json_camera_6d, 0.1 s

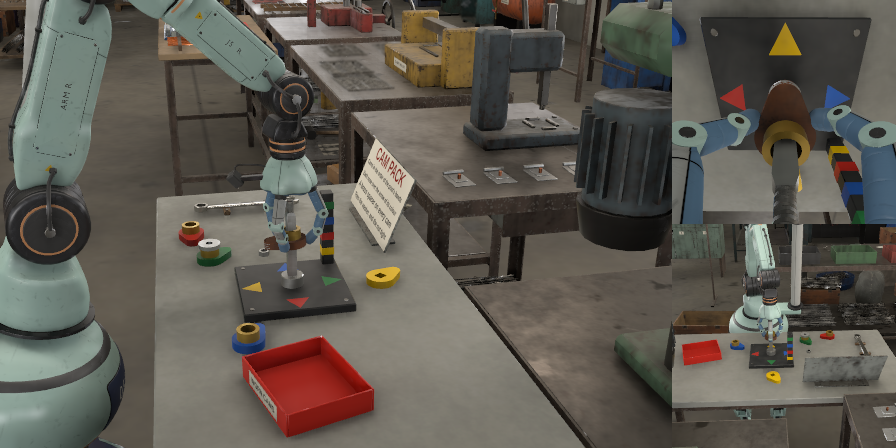R -78 24 1346, 1 93 38, 31 -36 88, 45, tips 0 -30 146, 27 16 146, -27 15 146. Base. Camera 640, 0 -92 -38
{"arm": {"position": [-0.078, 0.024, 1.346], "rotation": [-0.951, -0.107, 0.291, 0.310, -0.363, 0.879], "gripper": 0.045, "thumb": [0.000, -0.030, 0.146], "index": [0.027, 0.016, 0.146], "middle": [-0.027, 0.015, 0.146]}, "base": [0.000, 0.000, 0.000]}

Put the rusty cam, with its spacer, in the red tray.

{"arm": {"position": [-0.078, 0.018, 1.344], "rotation": [-0.951, -0.107, 0.291, 0.310, -0.363, 0.879], "gripper": 0.030, "thumb": [0.000, 0.003, 0.128], "index": [-0.013, -0.008, 0.118], "middle": [0.013, -0.008, 0.118]}, "base": [0.000, 0.000, 0.000]}
